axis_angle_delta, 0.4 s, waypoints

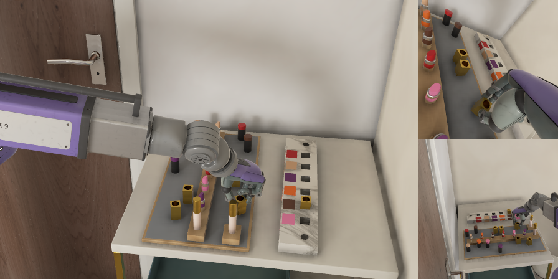R 603 330 868, 0 0 -100, 57 82 0, 17, tips 15 32 122, 24 65 123, 6 64 123, -8 30 73, -17 31 65. Base. Camera 874 -530 1619, -31 77 -55, 93 37 0

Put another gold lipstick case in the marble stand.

position: 2.8 0.2 4.6; rotation: 0.00 -0.03 -1.00 8.4; gripper: 0.2; thumb: 0.1 1.5 -0.5; index: -0.1 -0.8 -0.2; middle: 0.0 -0.9 -0.3; ring: 0.0 -0.1 -0.5; little: 0.1 0.0 -0.5
base: 0.0 0.0 0.0
